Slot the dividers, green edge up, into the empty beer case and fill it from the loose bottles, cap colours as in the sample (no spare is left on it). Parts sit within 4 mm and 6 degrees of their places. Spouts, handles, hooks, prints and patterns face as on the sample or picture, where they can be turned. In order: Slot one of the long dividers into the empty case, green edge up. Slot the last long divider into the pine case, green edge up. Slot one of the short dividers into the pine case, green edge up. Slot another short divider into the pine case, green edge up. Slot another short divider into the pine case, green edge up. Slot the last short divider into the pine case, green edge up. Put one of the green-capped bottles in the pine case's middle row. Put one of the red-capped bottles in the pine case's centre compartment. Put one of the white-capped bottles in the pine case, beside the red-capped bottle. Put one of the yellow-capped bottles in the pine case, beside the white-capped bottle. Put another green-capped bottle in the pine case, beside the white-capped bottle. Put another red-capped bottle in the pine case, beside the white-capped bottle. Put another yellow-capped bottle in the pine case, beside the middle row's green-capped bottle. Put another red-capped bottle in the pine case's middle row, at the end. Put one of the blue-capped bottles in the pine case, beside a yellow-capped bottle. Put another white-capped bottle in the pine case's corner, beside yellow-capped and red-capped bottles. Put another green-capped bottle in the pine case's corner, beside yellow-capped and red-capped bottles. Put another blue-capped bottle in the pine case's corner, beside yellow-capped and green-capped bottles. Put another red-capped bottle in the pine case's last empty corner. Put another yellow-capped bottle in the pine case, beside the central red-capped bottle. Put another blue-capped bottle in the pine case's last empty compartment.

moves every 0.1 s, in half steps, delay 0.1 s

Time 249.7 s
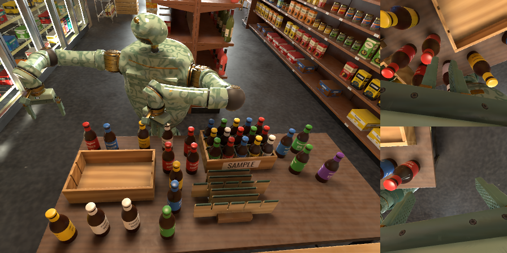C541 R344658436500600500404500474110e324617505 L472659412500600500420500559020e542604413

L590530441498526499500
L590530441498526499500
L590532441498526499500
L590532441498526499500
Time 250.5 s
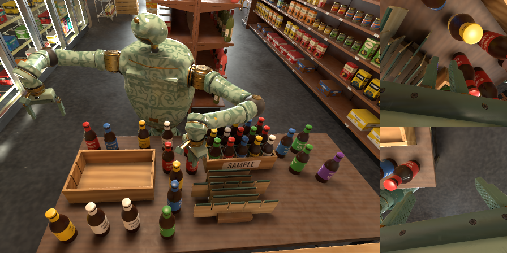C541 R344658436500600500404500474110e324617505 L511673386500600500449499586020e570622427

L588530442498526499500
L588530442500526500500
L588530440500526500500
L588530440498526499500
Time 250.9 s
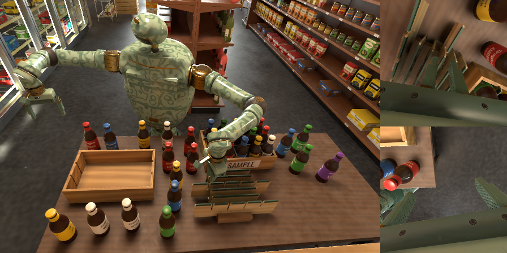C541 R344658436500600500404500474110e324617505 L531680374499600501467499594020e574626431

L588530440497526500500
L584530441497526500500
L571526452498522499500
L552520462498516499500
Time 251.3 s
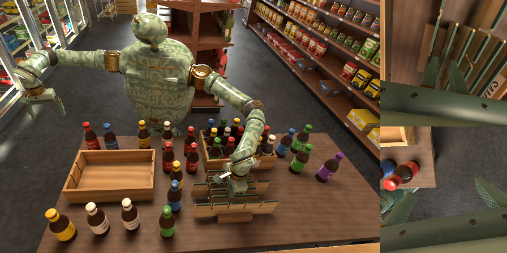C541 R344658436500600500404500474110e324617505 L550687361500600501486499599020e573630430

L527508478497508500500
hold
L498498499
hold
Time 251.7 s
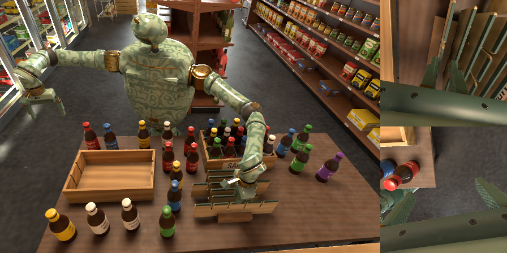C541 R344658436500600500404500474110e324617505 L555688357499600501492499600020e571631428

hold
hold
hold
L498498499
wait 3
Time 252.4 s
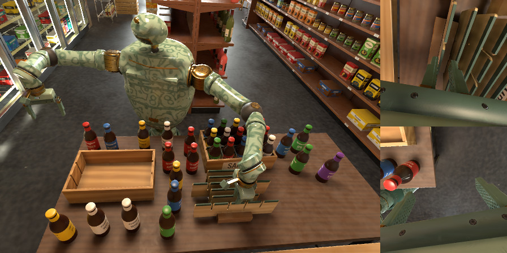C541 R344658436500600500404500474110e324617505 L555688357500600500492500600020e571631428

L500498497500502500500
L499500494
L498500496
hold
hold
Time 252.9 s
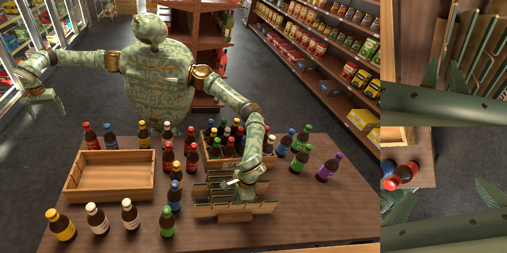C541 R344658436500600500404500474110e324617505 L555689356500600500493499600020e570632427

hold
hold
L502498501
hold
L502500501
L502500501
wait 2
L500520500
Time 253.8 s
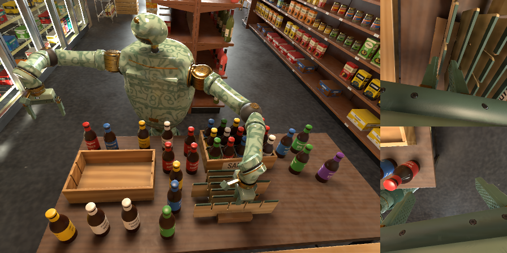C541 R344658436500600500404500474110e324617505 L555688356500600500492500600020e570632427

L500546500
L500566500502500501500
L500574503
L500568503
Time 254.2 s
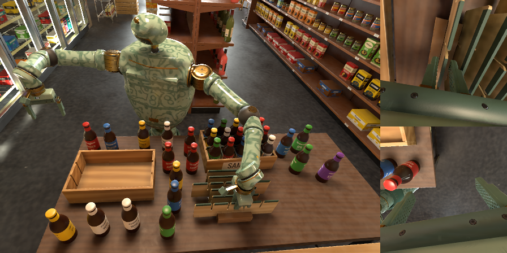C541 R344658436500600500404500474110e324617505 L555700356499600501492499600020e568635426

L502554501
L500530500
L499510502498500499480
L499502502
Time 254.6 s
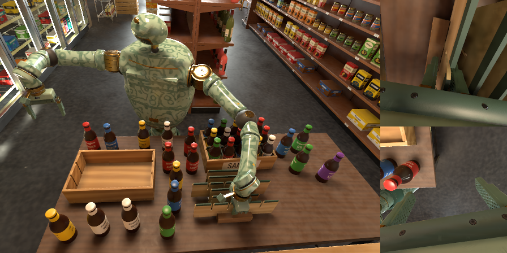C541 R344658436500600500404500474110e324617505 L555709356499600501493499600020e566640426

hold
hold
L500498503
L500478503
L502454501
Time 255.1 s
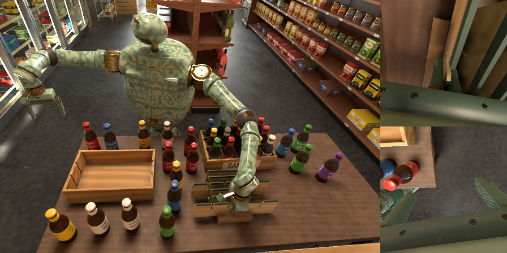C541 R344658436500600500404500474110e324617505 L555709356500600500493500600004e567640426

L502434501
L500426500
L500422500
L500422500e507464501
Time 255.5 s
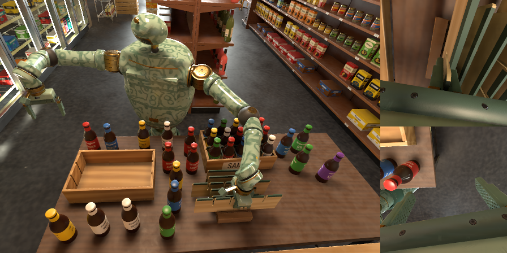C541 R344658436500600500404500474110e324617505 L555697356500600501492499600004e569636427

L502428501
L502440501
L499466502
hold
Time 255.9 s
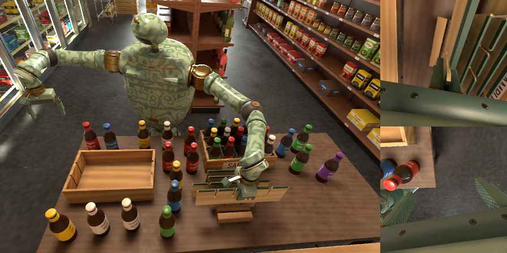C541 R344658436500600500404500474110e324617505 L555682356499600501492499600004e570629427

hold
hold
L483476505
L465450508
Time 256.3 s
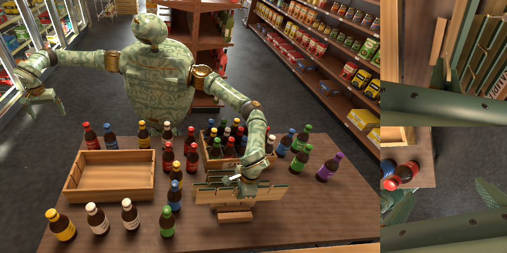C541 R344658436500600500404500474110e324617505 L555680356499600501492499600004e570629427

L449428513
L436418516500502500500
L421426519
L409444522
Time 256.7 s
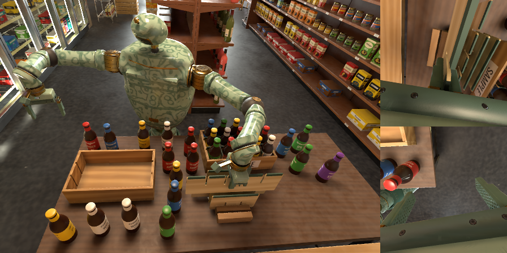C541 R344658436500600500404500474110e324617505 L543665359500600500493500600004e569623426

L398470527
L392488527
L391496529
L391498529
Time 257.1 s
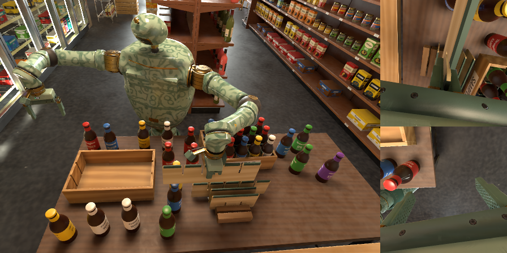C541 R344658436500600500404500474110e324617505 L520659364500600500493500600004e564619422

L391498529
L391498529
L392498527
L392498527
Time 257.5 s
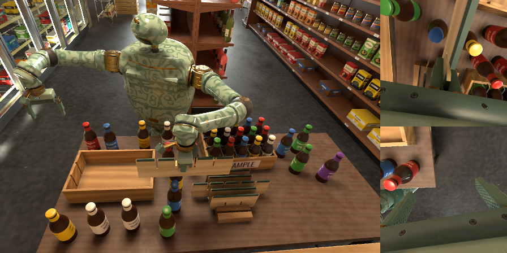C541 R344658436500600500404500474110e324617505 L496659370500600500493500600004e554617416

L392498527
L392500527500502500500
L391498529
L393498530500500500500
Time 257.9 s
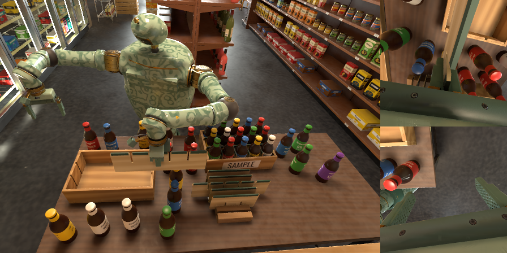C541 R344658436500600500404500474110e324617505 L473660376501600500493500600004e538615410

L393498530
L392500527
L395508527
L397518528
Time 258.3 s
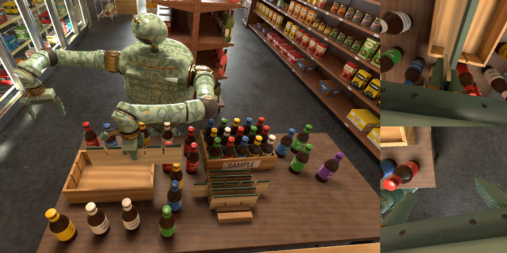C541 R344658436500600500404500474110e324617505 L449660382501600500493500600004e518613407

L405540524
L414562522
L421574519
L430576518
